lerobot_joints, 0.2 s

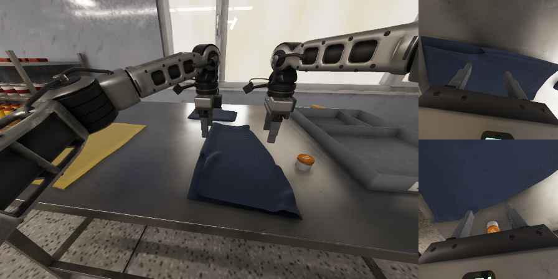R joints 123 11 -124 59 -51 84 -53, 558 -104 120, 6 0 -100, 100 0 6, 69. L joints 104 15 -85 58 -85 102 134, 558 98 119, 6 -1 -100, 100 -1 6, 71. Torso joints 228. Base. Head 10 30. Camera 129 16 326, 85 15 -50, 17 -98 0
{"right_j1.pos": 122.7, "right_j2.pos": 11.1, "right_j3.pos": -124.1, "right_j4.pos": 58.8, "right_j5.pos": -51.5, "right_j6.pos": 84.2, "right_j7.pos": -53.0, "right_grip.pos": 62, "left_j1.pos": 104.0, "left_j2.pos": 15.1, "left_j3.pos": -85.0, "left_j4.pos": 58.3, "left_j5.pos": -85.0, "left_j6.pos": 101.6, "left_j7.pos": 133.9, "left_grip.pos": 65, "t1.pos": 227.9, "forward.pos": 0.0, "left.pos": 0.0, "turn_left.pos": 0.0, "pan.pos": 10.1, "tilt.pos": 30.1}

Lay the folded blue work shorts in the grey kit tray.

{"right_j1.pos": 119.9, "right_j2.pos": 9.9, "right_j3.pos": -124.4, "right_j4.pos": 56.0, "right_j5.pos": -52.0, "right_j6.pos": 83.7, "right_j7.pos": -53.7, "right_grip.pos": 62, "left_j1.pos": 102.5, "left_j2.pos": 13.1, "left_j3.pos": -86.0, "left_j4.pos": 54.3, "left_j5.pos": -85.9, "left_j6.pos": 100.6, "left_j7.pos": 131.8, "left_grip.pos": 65, "t1.pos": 227.9, "forward.pos": 0.0, "left.pos": 0.0, "turn_left.pos": 0.0, "pan.pos": 10.1, "tilt.pos": 30.0}
